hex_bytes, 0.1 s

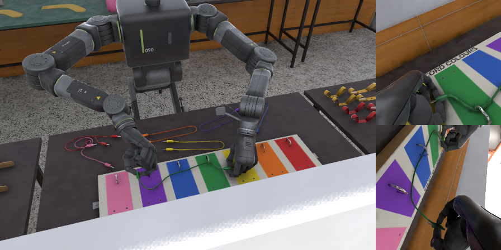R -149 640 528, -15 49 -86, 99 0 -17, 0, tips 17 34 107, 19 55 108, 7 44 66, -10 41 60, -21 41 54. L 125 728 617, -34 94 -3, -11 0 99, 0, tips 18 -34 106, 19 -55 108, 7 -44 64, -10 -42 58, -22 -41 52. Base. Camera 748, -1 65 76, 100 1 0

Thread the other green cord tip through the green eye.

800800800800800800FEB800800800800800800800800800800800800800800800800800800800800800FE380181A8007FE7E6801800800800800800800800800800800800800
